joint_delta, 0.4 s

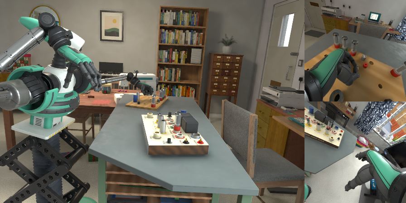R joints 136 91 -70 128 -79 104 -142, 343 -327 287, 1 0 -100, 100 0 1, 96, tips 15 -12 123, 21 106 124, 4 106 125, -13 107 122, -28 104 102. L joints 148 117 -120 79 107 -59 9, 424 642 54, 41 -56 -72, -81 -59 0, 0, tips 18 -37 106, 19 -52 108, 7 -44 67, -10 -42 60, -21 -40 54. Torso joints 198. Base. Camera 684 -1038 433, -13 96 -24, 99 15 5

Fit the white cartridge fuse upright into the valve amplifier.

L505505480495512513491501t500497498i500502499m500500500r500500500l500500500 B500500500
